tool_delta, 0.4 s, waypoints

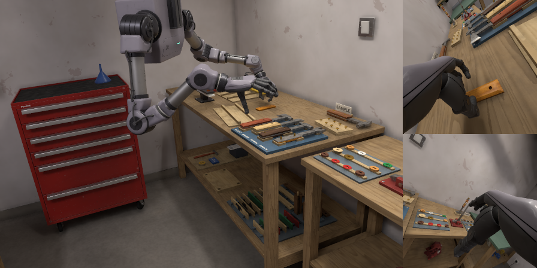R 177 330 1110, 56 83 0, 82 -56 -13, 96, tips 15 -12 123, 26 105 124, 5 106 125, -16 106 122, -40 102 103. L 336 558 1878, 0 100 0, -56 0 83, 27, tips 15 -17 109, 24 -76 110, 5 -43 74, -11 -40 66, -27 -38 59. Base. Camera 606, -3 36 93, 100 8 0

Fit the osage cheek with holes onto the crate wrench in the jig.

L499502551500500500501t500500500i500500500m500500500r500500500l500500500
